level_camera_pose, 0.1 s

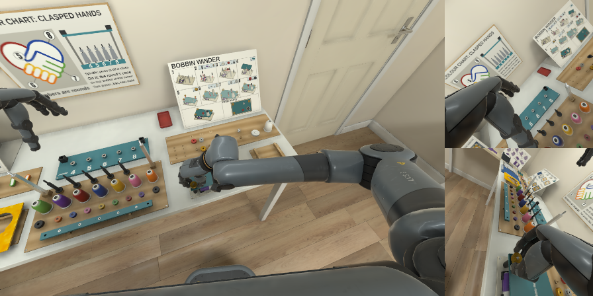R -99 578 293, 0 100 0, -98 0 19, 20, tips 16 30 123, 25 67 125, 6 66 124, -13 42 58. L -435 322 318, -1 100 0, 9 0 -100, 96, tips 17 13 122, 29 -106 123, 6 -107 125, -18 -107 121. Base. Head -5 52. Camera 646, 0 79 62, 100 0 0
R475645323500600500402500519020t500500500i500500500m500500500r500500500 L391580330499600500509500400096t500500500i500500500m500500500r500500500 B500500500 E500500

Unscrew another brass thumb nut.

R475645323500600500402500519033t500490500i501508500m500508500r500499503 E499500
